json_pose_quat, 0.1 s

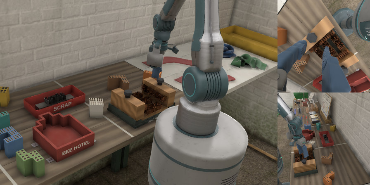R 388 -130 178, 0 1 -100, -57 82 1, 50. Base. Camera -560 900 843, 62 -62 -48, -66 -75 11
{"arm": {"position": [0.388, -0.130, 0.178], "rotation": [0.004, -0.300, 0.954, 0.004], "gripper": 0.050}, "base": [0.000, 0.000, 0.000]}

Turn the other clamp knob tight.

{"arm": {"position": [0.387, -0.150, 0.178], "rotation": [0.002, -0.526, 0.851, 0.005]}}
